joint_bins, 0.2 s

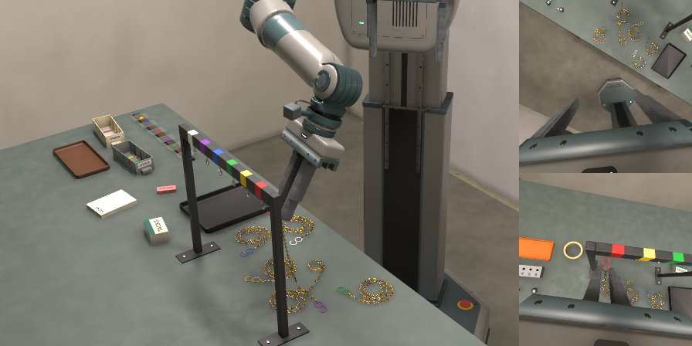R joints 95 -5 -108 44 -101 83 91, 832 -31 264, 32 -34 -88, -65 -76 5, 17. L joints 113 33 -85 125 116 -93 94, 429 110 436, 0 0 -100, 0 -100 0, 128. Torso joints 849. Camera 2126 477 1112, -81 -34 -48, -36 93 -6

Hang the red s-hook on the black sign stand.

128 127 128 123 128 128 123 23 128 128 128 128 128 128 128 255 128
